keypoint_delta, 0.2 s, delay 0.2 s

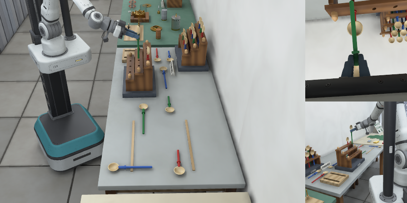R -81 779 1603, 92 40 3, -3 0 100, 11. Base. Camera 1969, 0 60 80, 100 0 0

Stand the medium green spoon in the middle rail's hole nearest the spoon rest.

R500530502500499510501499488 B500500500
